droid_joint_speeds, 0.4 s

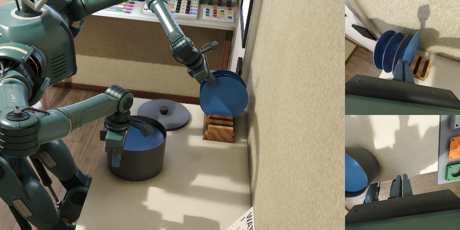R joints 115 69 -116 129 -85 82 -122, 344 -270 183, -1 0 -100, 0 -100 0, 5. L joints 109 29 -124 93 -119 70 -99, 611 222 196, 58 35 -74, 22 -94 -27, 2. Torso joints 411. Base. Camera 518 -1336 1081, -2 83 -56, 99 8 8

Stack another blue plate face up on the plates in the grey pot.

[0.00, -0.01, 0.00, -0.01, 0.00, 0.00, 0.00, 0.93, 0.25, 0.24, 0.30, 0.24, 0.50, 0.04, -0.22, 1.00, -0.001, 0.000, 0.000, 0.000]
